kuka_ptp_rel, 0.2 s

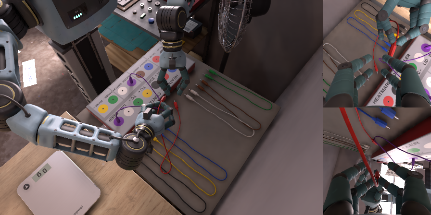R joints 87 38 -108 69 -21 71 -23, 504 -82 132, -29 81 -50, -90 -42 -16, 44, tips 19 -30 131, 19 30 131, -19 9 126, -19 -8 126. L joints 98 33 -103 110 -104 53 -60, 494 -3 145, 34 -38 -86, -79 -62 -4, 21, tips 19 19 131, 19 -19 131, -19 -17 131, -19 17 131. Torso joints 733. Base. Camera 745 -328 751, -34 35 -87, 77 64 -4

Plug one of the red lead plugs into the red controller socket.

R: PTP_REL {A1 0.92, A2 0.85, A3 -0.95, A4 0.15, A5 0.59, A6 0.74, A7 -0.51}
R: GRIP(43.9)
L: PTP_REL {A1 -2.43, A2 -8.19, A3 -1.42, A4 -12.38, A5 5.60, A6 5.64, A7 3.56}
L: GRIP(19.2)
L: SET_thumb({thumb_x 0.0, thumb_y -1.0, thumb_z 0.0})
